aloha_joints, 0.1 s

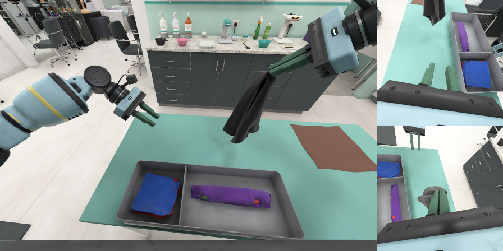R joints 100 53 -37 110 -86 87 -34, 514 -219 1203, 44 55 -71, 89 -15 44, 2. L joints 100 42 -73 83 122 -74 -73, 540 128 1005, -15 -73 -66, -96 28 -8, 28. Torso joints 435. Base. Head 0 46. Camera 179 0 1347, 70 0 -72, 0 -100 0
[1.738, 0.728, -1.271, 1.453, 2.138, -1.298, -1.268, 0.26, 1.745, 0.919, -0.654, 1.921, -1.508, 1.519, -0.602, 0.02, 0.435, 0.000, 0.000, 0.000, -0.001, 0.801]

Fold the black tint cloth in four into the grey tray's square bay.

[1.738, 0.728, -1.271, 1.453, 2.138, -1.298, -1.268, 0.26, 1.829, 0.798, -0.719, 1.818, -1.498, 1.613, -0.642, 0.03, 0.435, 0.000, 0.000, 0.000, -0.001, 0.801]
